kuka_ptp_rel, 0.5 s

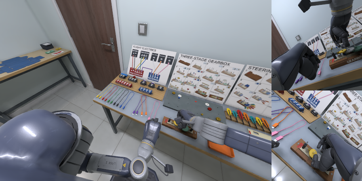R joints 44 93 -111 119 41 -51 85, 444 -85 56, 2 13 -99, 97 24 5, 12, tips 17 28 106, 17 66 108, 6 43 74, -10 40 66, -22 39 60. L joints -74 -18 3 117 -83 -72 86, 373 18 69, 76 -7 -65, -65 -9 -75, 0, tips 21 -44 80, 18 -48 125, 6 -43 74, -10 -40 66, -22 -38 60. Torso joints 508. Base. Camera 106 34 573, 64 31 -70, 43 -90 0

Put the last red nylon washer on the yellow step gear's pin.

R: PTP_REL {A1 0.32, A2 5.91, A3 3.93, A4 -5.21, A5 12.10, A6 2.52, A7 -7.62}
R: GRIP(11.9)
L: PTP_REL {A1 0.03, A2 0.08, A3 0.06, A4 0.07, A5 0.10, A6 0.06, A7 -0.19}
